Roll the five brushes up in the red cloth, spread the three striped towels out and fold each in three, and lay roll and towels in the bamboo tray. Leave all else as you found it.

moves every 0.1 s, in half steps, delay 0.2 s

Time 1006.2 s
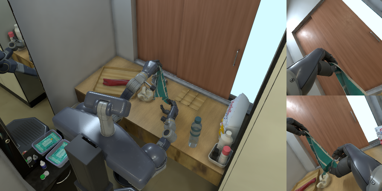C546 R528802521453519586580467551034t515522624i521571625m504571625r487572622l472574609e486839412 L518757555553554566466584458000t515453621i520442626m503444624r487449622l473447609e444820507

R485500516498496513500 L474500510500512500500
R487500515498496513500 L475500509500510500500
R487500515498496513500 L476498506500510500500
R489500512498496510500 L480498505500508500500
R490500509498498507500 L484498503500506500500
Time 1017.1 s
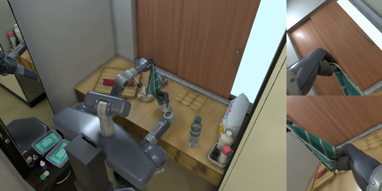C546 R513805546425513564565500576000t515538626i522553626m504553627r487549622l472550610e483825440 L509757559561554558461584463000t515453621i522443626m504445624r487450622l473447609e434821510

Rt503532488i498483493m501489495
Rt503535486i498482492m501489495
hold
Ri501481492
hold
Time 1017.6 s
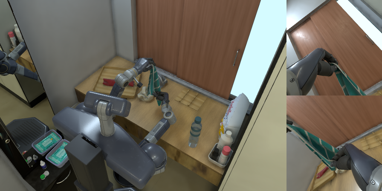C546 R513805546425513564565499576000t514540626i519552626m504553627r487547622l472549609e483825440 L509757559561554558461584463000t515453621i522443626m504445624r487450622l473447609e434821510

hold
Rm501488494
Rm501487494
hold
hold
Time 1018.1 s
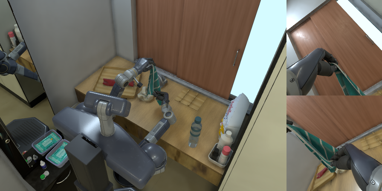C546 R513805546425513564565499576000t514540626i523551626m504553627r487547622l472549609e483825440 L509757559561554558461584463000t515453621i522443626m504445624r487450622l473447609e434821510

Rt504533486
hold
hold
hold
hold
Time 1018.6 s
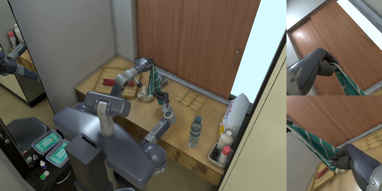C546 R513805546425513564565500576000t514540626i523551626m504552628r487547622l472549609e483825440 L509757559561554558461584463000t515453621i522443626m504445624r487450622l473447609e434821510

hold
hold
hold
hold
hold
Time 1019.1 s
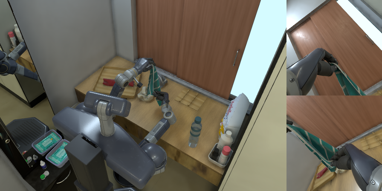C546 R513805546425513564565500576000t514540626i523551626m504552628r487547622l472549609e483825440 L509757559561554558461584463000t515453621i522443626m504445624r487450622l473447609e434821510

hold
hold
R500494497 L500494497
R500484497e500482503 L500482497e499484501
R500468497e500466503 L500468497e497468500
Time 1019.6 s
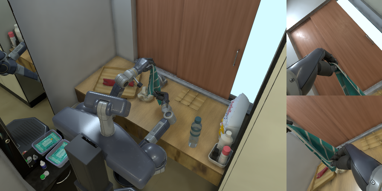C546 R513805546425513564565500576000t514540626i523551626m504552628r487547622l472549609e483824440 L509757559561554558461584463000t515453621i522443626m504445624r487450622l473447609e434821510

R499456496e500458503 L500454494e499458501
R499448496e503456506 L500446494e504452507
R500450497e503456506 L500450497e503454506
R500456497e503458503 L500456497e501458501
R500462497e501460501 L500460497e499462499
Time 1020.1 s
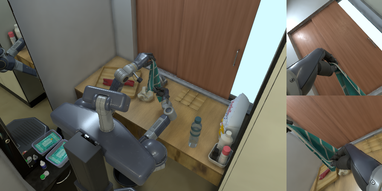C546 R513794546425513564565499576000t514540626i523551626m504552628r487547622l472549609e483816440 L509746559561554558461584463000t515453621i522443626m504445624r487450622l473447609e434812511

R500462497e501460501 L499460496e499462499
R500462497e501460501 L499460496e499462499
R499460496e501460501 L502460496e500462497
R502468496e501462499 L502466496e497466494
R502482496e501472499 L500480497e496480493
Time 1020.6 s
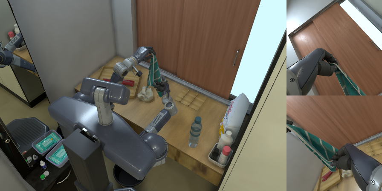C546 R513783546425513564565500576000t514540626i523551626m504552628r487547622l472549609e483805440 L509735559561554558461584463000t515453621i522443626m504445624r487450622l473447609e434801511

Re503490500
L500498497
hold
R500496497500500500500
hold
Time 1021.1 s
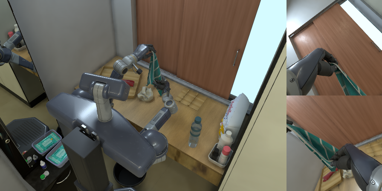C546 R514780546425513564565500576000t514540626i523551626m504552628r487547622l472549609e483800440 L509732559561554558461584463000t515453621i522443626m504445624r487450622l473447609e434796510

hold
hold
hold
hold
hold
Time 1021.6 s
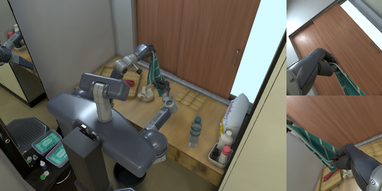C546 R513780546425513564565500576000t514540626i523551626m504552628r487547622l472549609e483799440 L509732559561554558461584463000t515453621i522443626m504445624r487450622l473447609e434796510

hold
hold
hold
hold
hold
hold
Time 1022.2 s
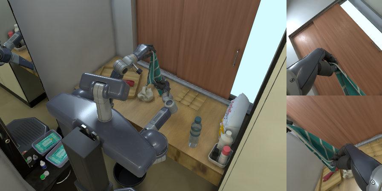C546 R513780546425513564565500576000t514540626i523551626m504552628r487547622l472549609e483799440 L509732559561554558461584463000t515453621i522443626m504445624r487450622l473447609e434796510

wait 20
R502500490499500496500 L499502493
R506502483496502490500 L496508490499500501500
R508502479496502487500 L494510487497502503500
R507500478496502487500 L495510486496502504500
R508500476495502486500 L494512487496502504500
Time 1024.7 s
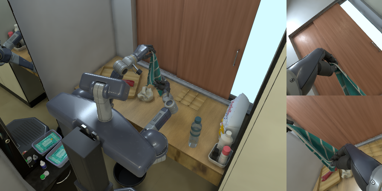C546 R514781544426518565566498575000t514540626i523551626m504552628r487547622l472549609e484801438 L508733558561555557461584462000t515453621i522443626m504445624r487450622l473447609e433797509

R508500474497502484500 L492514485496502504500
R510502472497502484500 L491516484494500505500
R510502472495502483500 L492518483494502505500
R511500471495504480500 L491520484494502505500
R513500469495504480500 L491520484494502505500
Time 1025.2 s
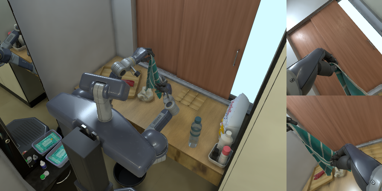C546 R517782538431531565566492574000t514541626i523550626m504552628r487547622l472549609e485803435 L506738554559560554457580459000t515453621i522443626m504445624r487450622l473447609e432798507

R511500468494502478500 L490520482494502505500
R513500467494502478500 L488522484494502505500
R514498465494504478500 L490524482494502505500
R514498465494504478500 L490526482494502505500
R513498467494502478500 L488528481494502505500
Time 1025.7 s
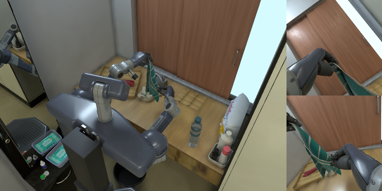C546 R521783530441548565566482573000t514541626i523550626m504552628r487547622l472549609e486806431 L503744551557565549452576455000t515453621i522443626m504445624r487450622l473447609e429801505

R513498467493502477500 L488528481493502504500
R513496467493504477500 L488528481493502507500
R513494467493504477500 L488530481493502507500
R512494465493504477500e500502494 L490530480493502507500
R512494465494504476500e499502493 L490532477493502507500
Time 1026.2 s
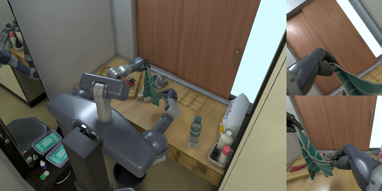C546 R525783522454562564564474572000t514541626i523551626m504552628r487547622l472549609e488808429 L500752546555571544448571452000t515453621i522443626m504445624r487450622l473447609e427804501

R511494468494502476500 L491532478494502505500
R510494469493502477500 L490532480494502505500
R510496469494504478500 L491532478494502505500
R509496471494504478500 L493532480493502507500
R507494472494504478500 L494530478493502507500
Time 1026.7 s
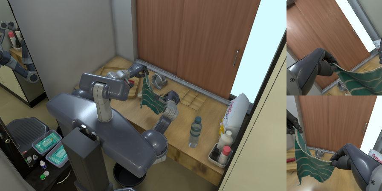C546 R529782512474576560559464572000t514541626i523551626m504552628r487547622l472549609e489810425 L497762540552577538443564448000t515453621i522443626m504445624r487450622l473447609e424810492

R506494473494504478500 L494528478493502504500
R504496475494502478500 L494528478493500504500
R504496475493502480500 L495526477494502505500
R504498475494504481500 L497526479496502504500
R504498478495502483500 L497526481496502504500
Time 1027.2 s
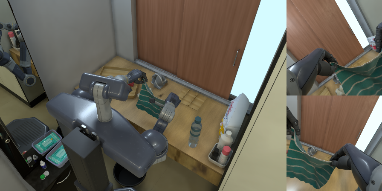C546 R531782505492583555553457573000t514541626i523551626m504552628r487547622l472549609e490812422 L495771535548582532440557445000t515453621i522443626m504445624r487450622l473447609e423813486

R502498479495502483500 L498522480494502505500
R502498482495502483500 L498520480
R502498482497502484500 L498518483496500504500
R502498482496502487500 L498516486496500504500
R502500485496502487500 L498516486496502504500
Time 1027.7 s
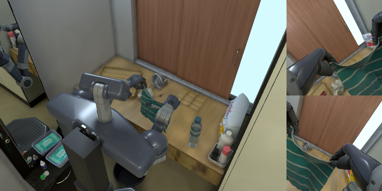C546 R533781500506586551548452574000t514541626i523551626m504552628r487547622l472549609e491813418 L494777530546584528437553444000t515453621i522443626m504445624r487450622l473447609e422815480

R499500487498502489500 L498514486
hold
R499500496499500499500
hold
hold
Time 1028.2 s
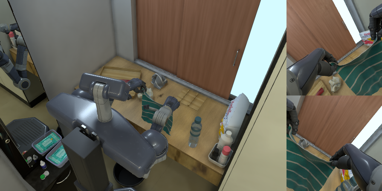C546 R534781497516586549544449574000t514541626i523551626m504552628r487547622l472549609e492814414 L494781527544586525435550442000t515453621i522443626m504445624r487450622l473447609e421816476

R500498497
hold
hold
hold
hold
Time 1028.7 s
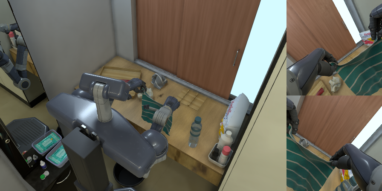C546 R534781497516586549544450574000t514541626i523551626m504552628r487547622l472549609e492814415 L494781527544586525435550443000t515453621i522443626m504445624r487450622l473447609e421816476

hold
hold
hold
hold
hold
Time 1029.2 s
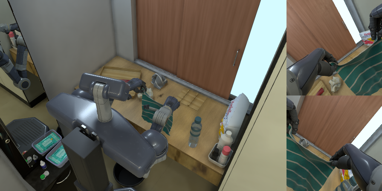C546 R534781497516586549544450574000t513541626i523551626m504553628r487547622l472549609e492814415 L494781527544586525435550443000t515453621i522443626m504445624r487450622l473447609e421816476

hold
hold
hold
hold
hold
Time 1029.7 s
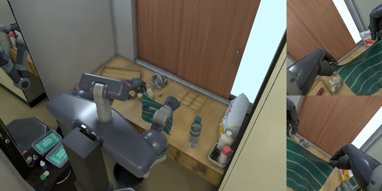C546 R534781497516586549544450574000t513541626i523551626m504553628r487547622l472549609e492814415 L494781527544586525435550443000t515453621i522443626m504445624r487450622l473447609e421816476

R492506485497502503500 L489506485496500504500
R481510474491504505500 L479512473494500508500
R477512469490502507500 L475512469492500510500
R479512468490502507500 L475512469492500510500
R482516471490504507500 L476516473492500510500
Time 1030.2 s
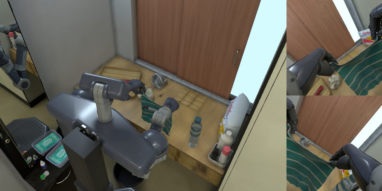C546 R531783493514588545547454576000t513541626i523551626m504553628r487547622l472549609e492815413 L491783524541589522433545441000t515453621i522443626m504445624r487450622l473447609e421816475

R483518475490504507500 L480520478492500510500
R486524478491500505500 L484524479491500508500
R488528481493500504500 L487528482493500507500
R491532484493500504500 L489532485495500507500
R491536487493500504500 L492534485495500507500
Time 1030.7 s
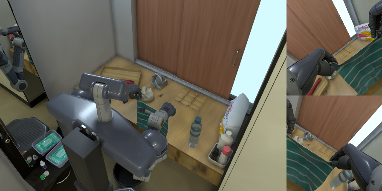C546 R526789487510592537550463578000t513541626i523551626m504553628r487547622l472549609e494816407 L485789518533593515430535438000t515453621i522443626m504445624r487450622l473447609e420817468

R493538490493500504500 L495538488495500507500
R496540493493500504500 L496540493495500507500
R497542497494500505500 L497542497496500504500
R500544500496500504500 L500544500496500504500
R504544504494500503500 L504544504497500506500
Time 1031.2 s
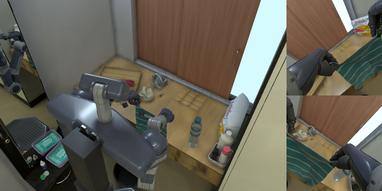C546 R525800484507595530552471580000t513541626i523550626m504553628r487547622l472549609e500818396 L483799515528595511428528437000t515453621i522443626m504445624r487450622l473447609e418818456

R508540512494500503500 L508540512497500506500
R516532521496500504500 L515532519497500503500
R520524528 L519524526497500503500
R523518531499500501500 L523518531
R525514534499500501500 L525514534499500501500
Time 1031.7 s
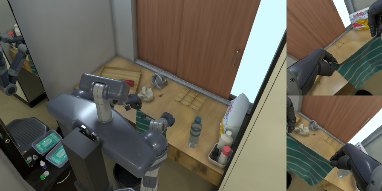C546 R527811488503597526553476582000t513541626i523550626m504553628r487547622l472549609e500818395 L486811518524597507427523436000t515453621i522443626m504445624r487450622l473447609e418818455

R527514535499500501500e471494548 L527514535499500501500
R527514535499500501500 L527516535499500501500
R522516534497500500500 L525516534499500501500
R527518532496500501500 L525518531497500503500
R525518531 L525520531498498504500
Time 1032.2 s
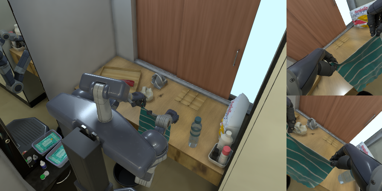C546 R534815498501597523553479582000t513541626i523550626m504553628r487547622l472549609e494816407 L493815528522597505426520435000t515453621i522443626m504445624r487450622l473447609e420818467

R524520532497500503500 L524520532498498504500e502492541
R524520532 L525520531497500503500
R524520532499500501500 L524522532497500503500
R524522532496500501500 L523522531
R524524530496500501500 L523522531499500501500
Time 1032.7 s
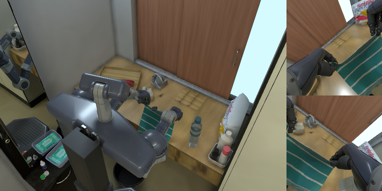C546 R541821506499598520553483583000t513541626i523550626m504553628r487547622l472549609e493814417 L499821537519598502426516434000t515453621i522443626m504445624r487450622l473447609e421816476

R523526528497500503500 L524526530498500504500
R523528528497500503500 L523530528497500506500
R521530529497500503500 L521532527496500504500
R520532528494500503500 L519532526497500503500
R520534525 L520532525498500504500
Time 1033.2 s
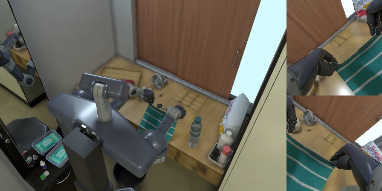C546 R548829516497599516553488584000t513541626i523550626m504553628r487547622l472549609e494810428 L506829547514599499425510434000t515453621i522443626m504445624r487450622l473447609e425813486

R519534524497500503500 L520532525498500504500
R519534521496500504500 L517534522496500504500
R516532521494502503500 L515534519496498504500
R515534519496502501500 L515532519498500504500
R515532519497500503500 L513534518498500504500
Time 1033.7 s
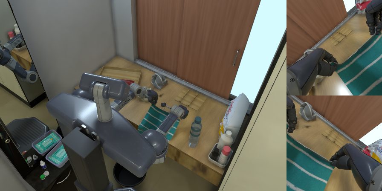C546 R553839523493599511553495584000t513541626i523550626m504553628r487547622l472549609e498806436 L512839554510599495425504434000t515453621i522443626m504445624r487450622l473447609e429809492

R515532516496500504500e514480528 L515532516496500504500
R513532515494500503500e514480528 L515532516496500504500
R513532518494500503500 L513532518497500506500
R512530516494500503500 L512530516497500506500
R512528513494500505500 L511528515495500507500
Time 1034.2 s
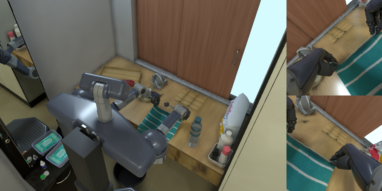C546 R557849529490599505554501584000t513542626i523550626m504553628r487546622l472549609e502801443 L516849559506599491425498434000t515453621i522443626m504445624r487450622l473447609e434805498

R512526513494500505500 L511526512495500507500
R511520512494500503500 L511520512496498504500
R509516510496500501500 L509516510497498503500
R504508504 L504508504t503483492
hold
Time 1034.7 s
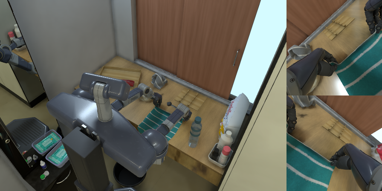C546 R560856533487599499553508584000t513542626i523550626m504553628r487546622l472549609e509795448 L519857563501599486426491434000t515453621i522443626m504445624r487450622l473447609e440800503

hold
Ll500501500
Lm501505498
hold
hold
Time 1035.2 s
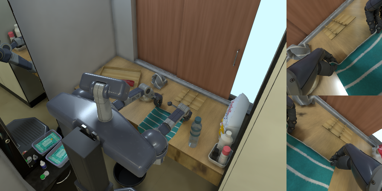C546 R561857534486599499553508584000t513542626i523550626m504553628r487547622l472549609e509795449 L519857564500599486426491434000t515453621i522443626m504445624r487450622l473447609e440800503

hold
hold
hold
hold
hold
